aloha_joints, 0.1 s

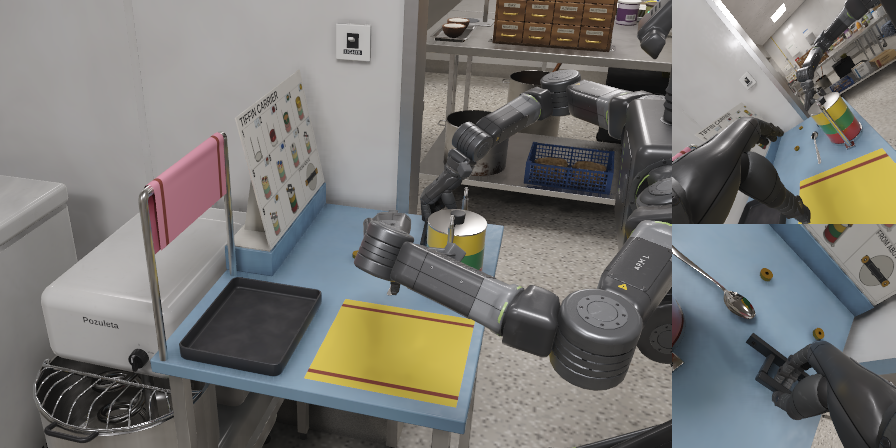R joints 85 60 -97 114 -118 64 -125, 438 -243 851, -26 -2 -97, 96 11 -26, 6, tips 15 35 124, 23 57 125, 6 57 125, -10 43 56, -22 42 51. L joints 69 71 -62 95 144 -64 -71, 449 248 1029, 9 -49 -87, -15 85 -50, 96, tips 15 12 123, 21 -106 124, 4 -106 125, -13 -107 122, -28 -104 102. Torso joints 280. Base. Camera 234 1314 1642, 26 -85 -45, -96 -29 0
[1.208, 1.237, -1.083, 1.650, 2.509, -1.116, -1.236, 1.00, 0.015, 0.012, 0.123, 0.021, -0.106, 0.124, 0.004, -0.106, 0.125, -0.013, -0.107, 0.122, -0.028, -0.104, 0.102, 1.478, 1.046, -1.700, 1.988, -2.058, 1.126, -2.185, 0.07, 0.015, 0.035, 0.124, 0.023, 0.057, 0.125, 0.006, 0.057, 0.125, -0.010, 0.043, 0.056, -0.022, 0.042, 0.051, 0.280, 0.000, 0.000, 0.000]

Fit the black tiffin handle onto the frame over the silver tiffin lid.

[1.208, 1.237, -1.083, 1.649, 2.509, -1.116, -1.236, 1.00, 0.015, 0.012, 0.123, 0.021, -0.106, 0.124, 0.004, -0.106, 0.125, -0.013, -0.107, 0.122, -0.028, -0.104, 0.102, 1.500, 0.998, -1.693, 1.906, -1.937, 1.183, -2.259, 0.00, 0.017, 0.058, 0.116, 0.022, 0.047, 0.121, 0.006, 0.046, 0.120, -0.010, 0.043, 0.056, -0.021, 0.041, 0.051, 0.280, 0.000, 0.000, 0.000]
